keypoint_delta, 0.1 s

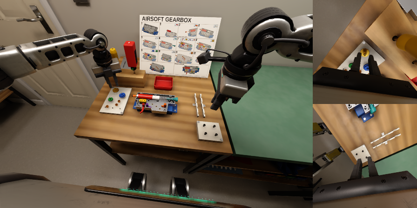R 193 286 226, 0 100 0, 37 0 93, 18. L -217 381 425, 0 100 0, 92 0 40, 22. Base. Head 6 52. Camera 438, 0 79 62, 100 0 0

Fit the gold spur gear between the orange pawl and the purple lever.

R500500500 L500502500
